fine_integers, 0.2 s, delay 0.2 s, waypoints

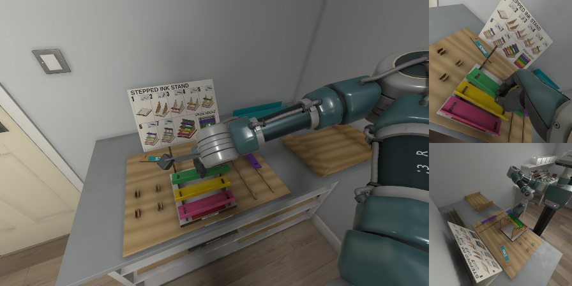R 462 -115 156, 1 -2 -100, 100 -3 1, 0, tips 15 39 124, 20 52 126, 6 51 125, -10 41 57, -20 39 54. Base. Head -21 40. Camera 132 -34 559, 72 -27 -64, -36 -93 0
46238,-11503,15585,22363,21805,-162,0,1490,3915,12398,2037,5242,12554,601,5129,12472,-990,4148,5745,-2022,3853,5361,0,0,0,-3660,6920

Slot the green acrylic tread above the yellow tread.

46238,-11503,14985,22392,21849,-195,0,2011,7147,10616,1949,3466,11728,437,3683,11556,-1038,4106,5641,-1936,3845,5402,-9,8,-3,-3492,6987
